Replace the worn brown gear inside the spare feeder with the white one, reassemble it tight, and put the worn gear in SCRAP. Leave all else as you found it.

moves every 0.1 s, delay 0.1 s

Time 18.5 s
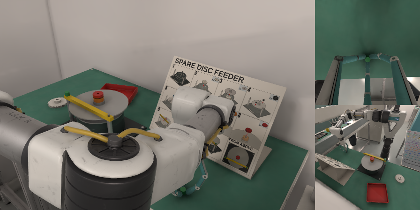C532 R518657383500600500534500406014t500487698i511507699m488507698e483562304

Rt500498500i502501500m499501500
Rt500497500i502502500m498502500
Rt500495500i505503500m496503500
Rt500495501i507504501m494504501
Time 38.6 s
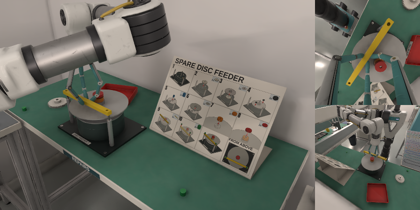C532 R437621456499600500562500578019t500481699i512508699m488507698e490539386

hold
hold
hold
hold
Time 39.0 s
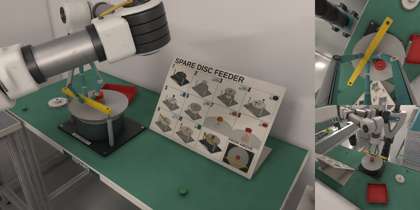C532 R437620456499600500563500578019t500481699i512507699m488507698e490538385

R501488499500501499500
R505479497500502499500
R519473489500504500500
R534476480500505500500e510496459
R549485473500506500500e513501446
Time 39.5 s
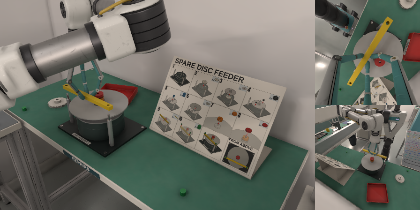C532 R439615455500600500564500577019t500481699i512507699m488507698e491536383

R557494468500506500500e513508440
R560501466499506500500e511513441
R561504466499506500500e509516440
R561508466499506499500e505516445
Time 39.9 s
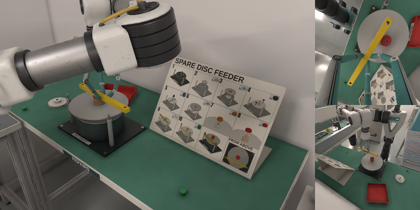C532 R455612446499600500569500573019t500481699i512507699m488507698e495538364

R560513467500506499500e503520447
R558519467500506499500e501521450
R558523467500506499500e499521454
R557527468499506499500e497518459
